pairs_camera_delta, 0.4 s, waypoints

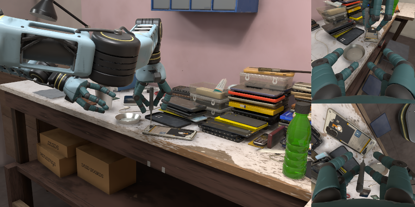R -11 4 1007, 4 91 40, -97 13 -21, 44, tips 19 -30 131, 19 30 131, -19 10 129, -19 -14 131. L -160 0 1065, 89 46 -3, -17 27 -95, 87, tips 19 52 131, 19 -51 131, -19 -18 131, -19 18 131. Camera 1070, 1 -96 -27

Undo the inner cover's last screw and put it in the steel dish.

R: position x=-12 y=-6 z=+5 rotation rx=-0.2 ry=+32.4 rz=+9.0 grip=+1 index index_x=+0 index_y=+0 index_z=+0 middle middle_x=+0 middle_y=-15 middle_z=-7 ring ring_x=+0 ring_y=+18 ring_z=-8 | L: position x=+0 y=+0 z=+0 grip=-1 thumb thumb_x=+0 thumb_y=+0 thumb_z=+0 index index_x=+0 index_y=+0 index_z=+0 middle middle_x=+0 middle_y=+0 middle_z=-1 ring ring_x=+0 ring_y=+0 ring_z=-1
